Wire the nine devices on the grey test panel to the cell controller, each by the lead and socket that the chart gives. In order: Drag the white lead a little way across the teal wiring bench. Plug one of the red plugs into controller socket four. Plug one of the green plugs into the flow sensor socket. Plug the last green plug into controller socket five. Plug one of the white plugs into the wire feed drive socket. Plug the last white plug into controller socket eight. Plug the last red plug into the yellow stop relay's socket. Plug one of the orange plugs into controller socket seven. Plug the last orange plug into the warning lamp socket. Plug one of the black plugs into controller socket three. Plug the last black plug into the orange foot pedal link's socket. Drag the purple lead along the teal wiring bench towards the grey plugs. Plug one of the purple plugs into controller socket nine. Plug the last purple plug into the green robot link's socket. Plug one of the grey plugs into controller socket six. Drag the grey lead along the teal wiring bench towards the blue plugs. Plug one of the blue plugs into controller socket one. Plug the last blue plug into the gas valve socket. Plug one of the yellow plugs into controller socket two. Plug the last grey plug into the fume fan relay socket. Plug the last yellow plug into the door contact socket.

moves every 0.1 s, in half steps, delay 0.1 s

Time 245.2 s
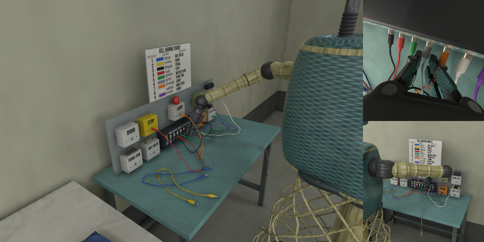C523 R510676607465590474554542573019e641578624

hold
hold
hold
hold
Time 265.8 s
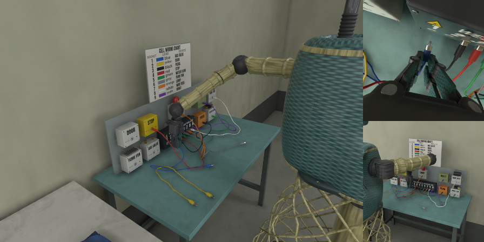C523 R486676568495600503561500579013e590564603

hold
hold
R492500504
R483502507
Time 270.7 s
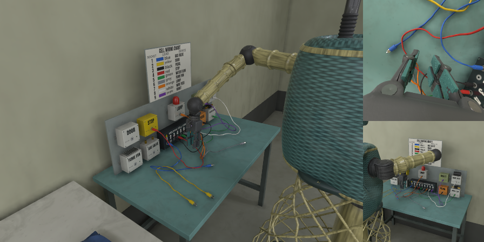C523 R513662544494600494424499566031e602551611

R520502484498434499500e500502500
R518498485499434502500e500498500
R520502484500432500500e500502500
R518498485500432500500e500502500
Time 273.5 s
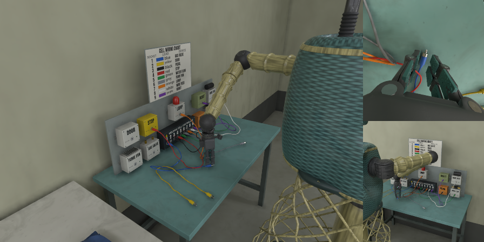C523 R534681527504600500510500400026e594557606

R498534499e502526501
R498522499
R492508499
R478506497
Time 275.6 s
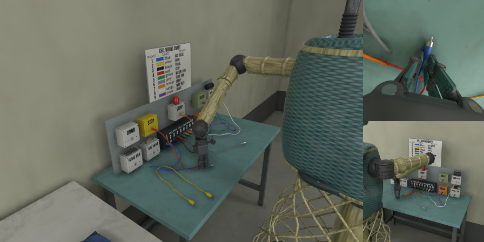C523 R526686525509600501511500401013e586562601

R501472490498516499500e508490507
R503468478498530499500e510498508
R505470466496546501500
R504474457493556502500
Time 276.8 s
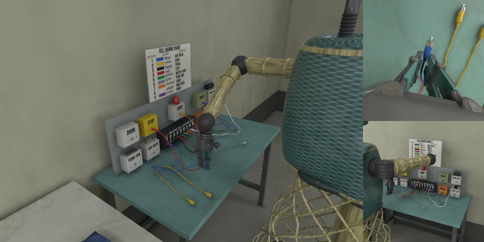C523 R524671504493599487414488450013e589564603

R455480478499568508500e484518486
R452480480501568509500e475514479
R452480480502568507500e470512475
R451480482502568507500e466512470
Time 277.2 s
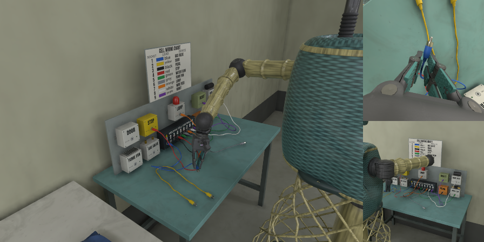C523 R514667499482598493402482498014e585567599

R451482482504568508500e463514466
R453480484506568508500e460518461
R455482489506568506500e459514459
R456488498506568506500e463516460
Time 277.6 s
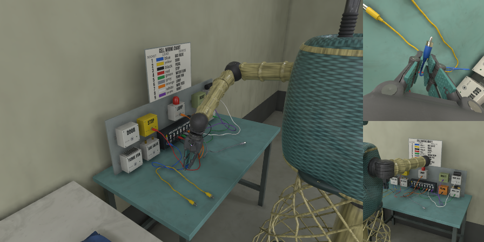C523 R504662496477597506414477546014e578571592

R456494511507568504500e468516464
R459498522507568504500e470514465
R460500531507568504500e476514471
R462504538509566503500e478514471
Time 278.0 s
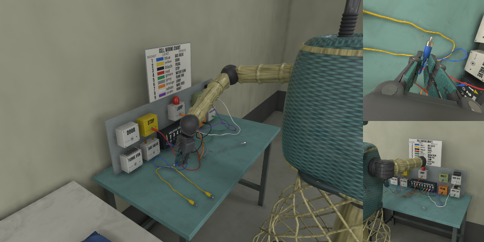C523 R495661499481596521448472581014e570574584

R463504540510566501500e480516472
R463504540508568501500e479518470
R464506538508568501500e477518467
R464504538509566499500e478522465
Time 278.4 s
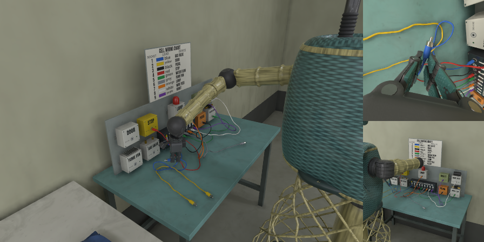C523 R486662507494594533494466594014e566578578

R464504538509566497500e482524466
R464508543508566496500e482524466
R459516554507562498500e485524470
R457528566507554498500e485524470
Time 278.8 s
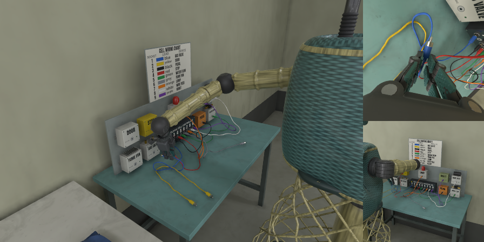C523 R478664517514592536539461584014e562583571

R463538574505536497500e494522481
R466544575502518501500e499520491
R472544571e503518497
R477538562e504514499
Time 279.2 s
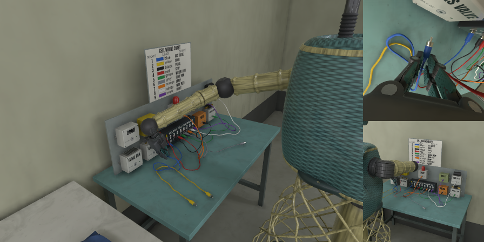C523 R470672532525591534557458571014e560588566

R483528543
R491518527
R496508511
hold
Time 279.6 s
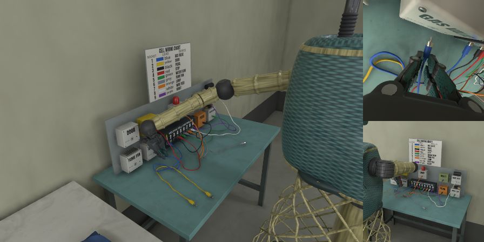C523 R467677541524591534557458571014e560590565

hold
hold
R492500504502500501500
R485500506504498501500
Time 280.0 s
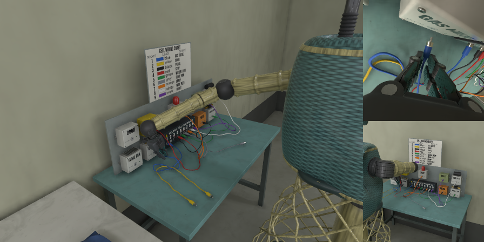C523 R467678541523591535557458571014e560590565

R483500507
R485500508501498503500
R486500510
R486500510
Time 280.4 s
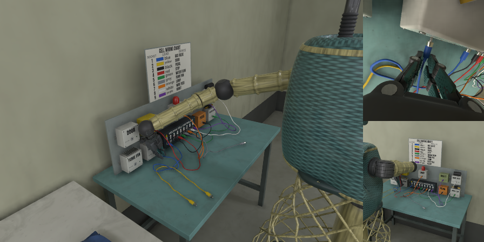C523 R464678542522591536556458571014e558589563

R485500512
R485500512e498506493
hold
hold
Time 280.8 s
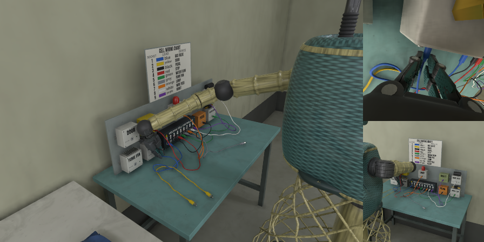C523 R462678543523591535556458571013e558590561

R499500504
R502500501
hold
R502498501
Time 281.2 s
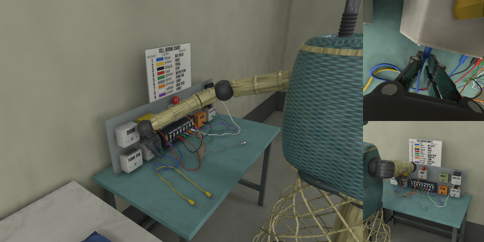C523 R462678543522591536556458571013e558590562

hold
hold
R502500501500502500510
R502500501500502500509
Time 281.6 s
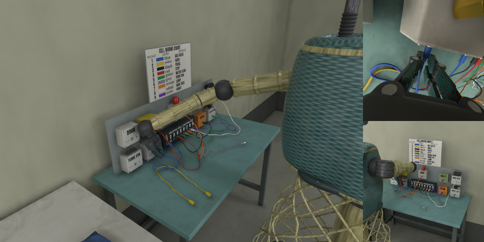C523 R462678543522591536556458572014e558590562

hold
hold
R499500497
hold
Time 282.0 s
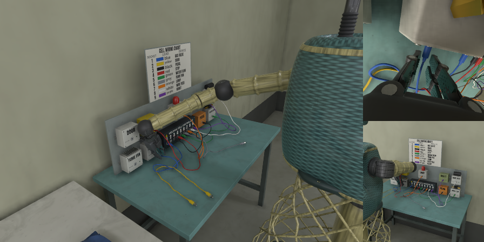C523 R462678543522591535557458571023e558590562

hold
R502498501
hold
hold
R499492497
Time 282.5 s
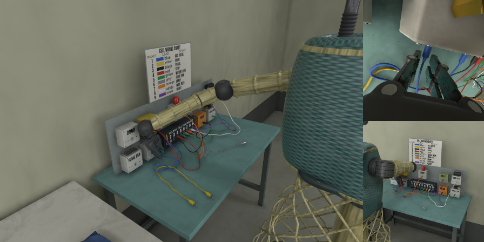C523 R463678543522591536557458571023e558590562

R497480491
R494460481
R493446470500500500504e492476497
R510444446e495480503
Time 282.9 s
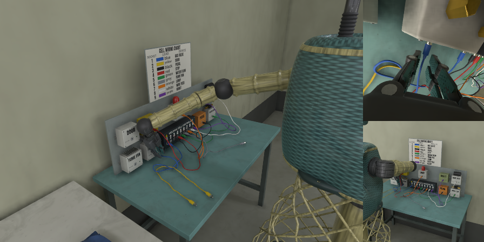C523 R462673541522591536557458571023e557587562

R531454422500498500504e496486505
R549466405500494500500e504486512
R559478400498486499500e499464510
R561488413496466501500
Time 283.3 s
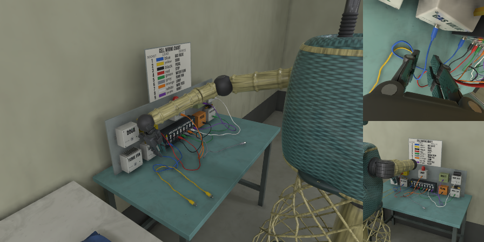C523 R469663523520591536554459573029e557581564

R556494434493448502500
R548500453489438501500e521480539
R540500463489436501503e525486540
R539500467489434501500e526488541
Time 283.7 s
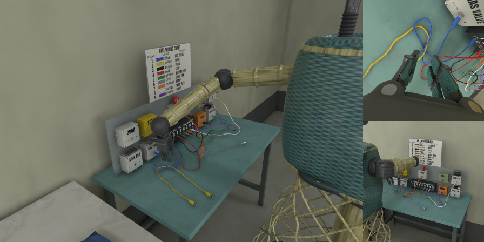C523 R480662510504593537523464590030e561575572

R539500465487434500500e525486538
R539500465488436498500e523488533
R538500468491436497500e525488534
R537500466489434496500e523488531
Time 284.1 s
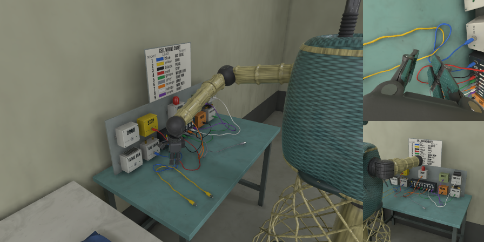C523 R487662503489595529482470594032e565573578

R537500466489434494500e522490529
R539500465491436495500e520494523
R539500467492436493500e516488520
R539500467492436493500e512488515
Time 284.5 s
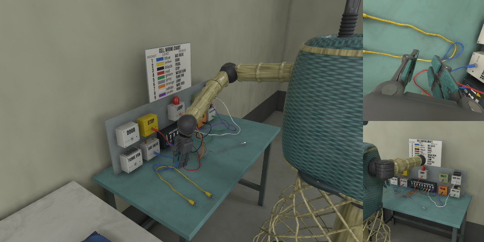C523 R495662496482597515439477576032e569570584

R539500467492436491500e512492515
R539500467492434491500e508490509
R539500467495434490500e504492506
R539504465497436491500e497494497
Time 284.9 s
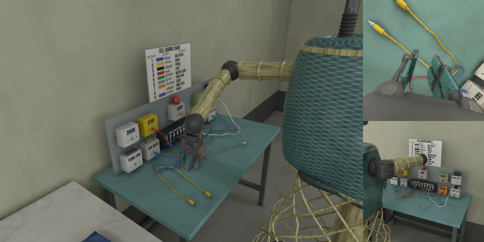C523 R504662489483599502409484538032e571568586

R540508463497436491500e492498491
R542518463499434489500e489502488
R544528464499434489500e485506482
R544536464501438490500e480512477
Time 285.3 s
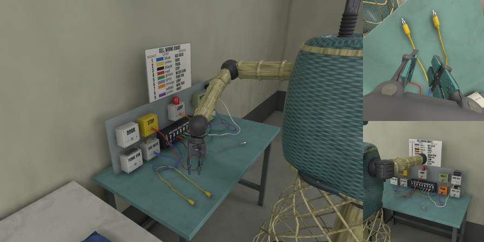C523 R513664481492600495401491491032e570567585

R541542465503442491500e477512473
R535540470503452492500e478514471
R529532476502462494500e482508477
R520522486501474496500e489510484
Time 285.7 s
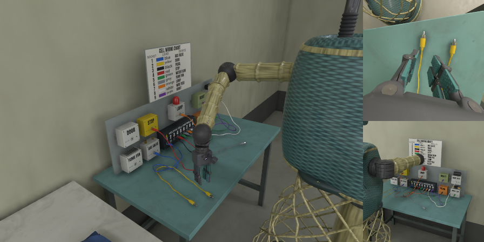C523 R522673473502600495415499447032e565570578

R511512491501484498500
hold
R501500498500498500500
hold
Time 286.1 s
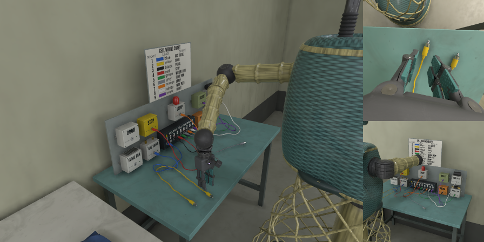C523 R524676471503600496421500439032e564571577

hold
R500510500
R502524501500502500500
R503540499e500530494
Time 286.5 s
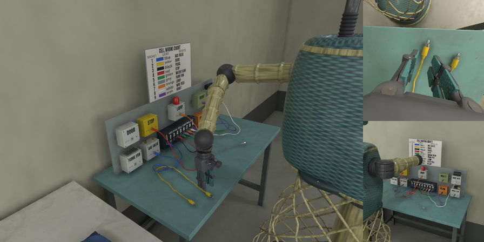C523 R524678472503600496421500439032e563572576

R501548498500502500500e501538492
R500544500
R500530500
R500516500
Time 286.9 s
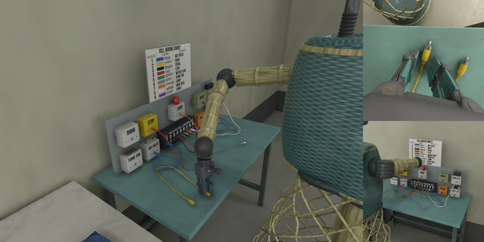C523 R524686471504600496420500440032e563577575

hold
R500506500500500500490
R500506500500500500490
R500506500500500500490
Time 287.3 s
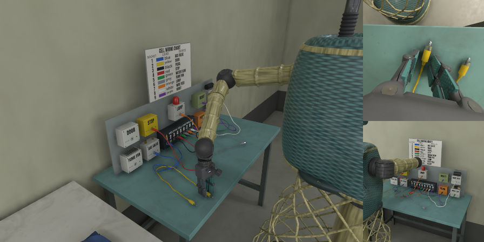C523 R524687471503600496420500440028e563578575

R500506500499500497477
hold
hold
hold
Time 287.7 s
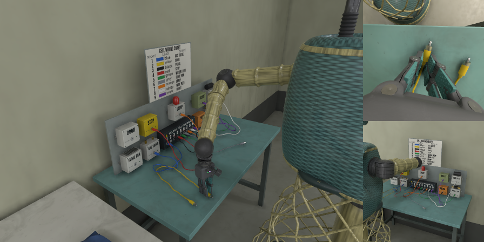C523 R524687471503600496420500440013e563578574

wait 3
R502494501
R502480501500502500500
R499456504500506500500e506476515
R496436511500514500500e511466523
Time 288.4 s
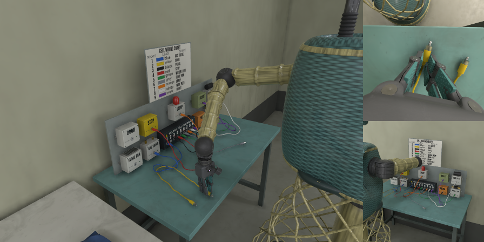C523 R524684472503600496420500441013e563576575

R492430531500534500500e522462535
R487432546500552500500e533468545
R487440557501562498500e538470549
R486446561501566498500e539470547
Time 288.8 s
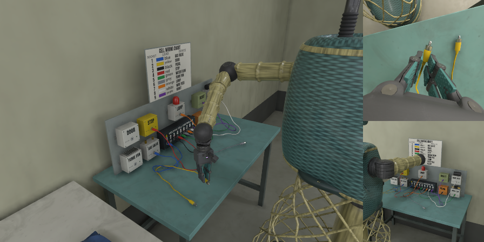C523 R522669479501600495406499466013e568569582

R484452560500568500500e542478546
R483456562500568500500e541480541
R483464564501568498500e540482539
R482472566501568498500e540490537
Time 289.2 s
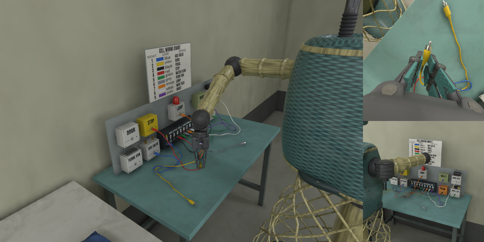C523 R519659492499600495401500517013e577563593

R483480570503568499500e542494537
R482488572502566501500e540496532
R481496574502566501500e539500530
R481502576500568500500e540504530
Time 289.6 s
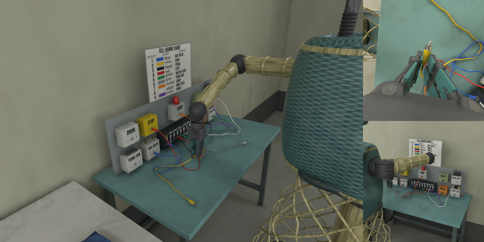C523 R515655510497600496426500567013e588562602

R480508578500568500500e539508528
R480510578502568501500e536510525
R480512578503568499500e533510522
R480512578501566498500e530510518
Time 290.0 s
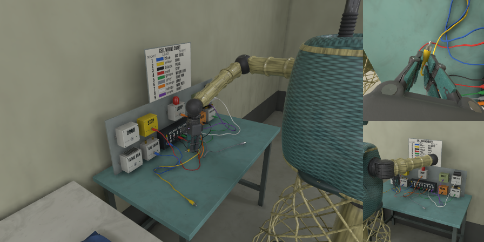C523 R511657525495600498463500593013e594563607

R480510578500566500500e530504518
R480512578502568501500e525506515
R480510580502568501500e521510511
R480512578502566501500e521512511
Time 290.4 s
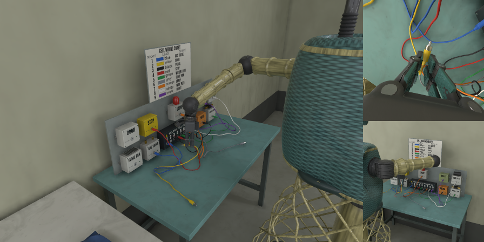C523 R506660542495600500513500599013e601565610

R474520584502562501500e515516507
R468530588500556500500e508520503
R463540585500540500500e501522498
R460548575502522501500e494526494
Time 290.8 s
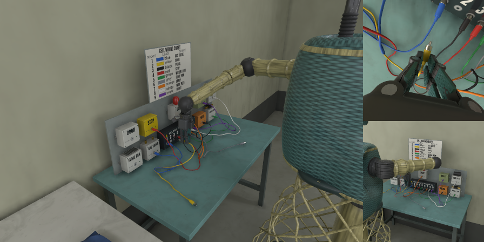C523 R500665560496600502554500584013e604569612

R460546563502510501500e489526490
R464542551e484528486
R475530536
R487520521
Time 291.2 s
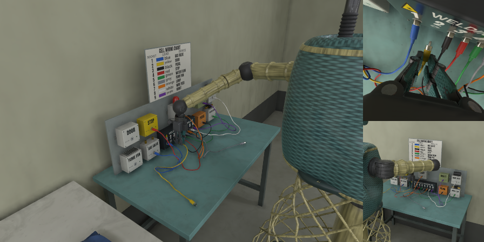C523 R492674574497600502561500580013e601575610

R493508508
hold
hold
hold
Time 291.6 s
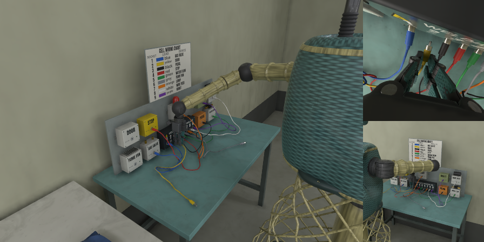C523 R491676575496600503560500580013e601576609

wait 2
R491500501
R484500503502502501500
R482500504
R482500509
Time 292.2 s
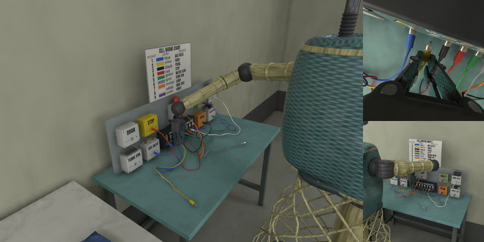C523 R489676576496600503560500580013e599576608

R486500510499500502500
R487500508
R486500510e495508496
R485500512
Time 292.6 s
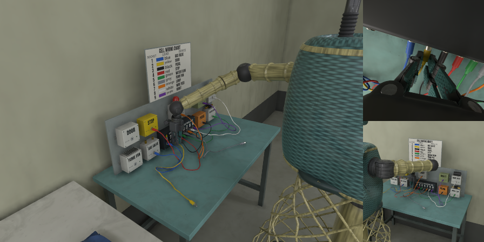C523 R487676577496600503561500580013e597576607

hold
hold
R497500501
R501500498
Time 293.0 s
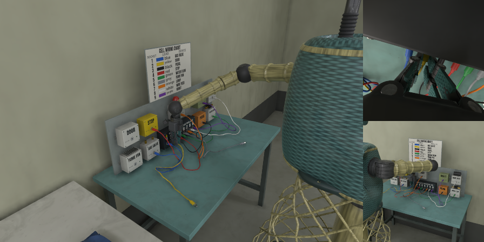C523 R486676578496600503561500580013e597577606

R503500497
hold
hold
R503500499501500498510
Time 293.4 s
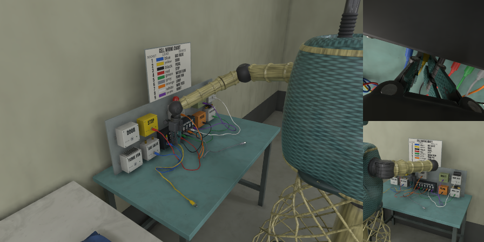C523 R486676578495600503561500580013e597577607

hold
hold
hold
hold
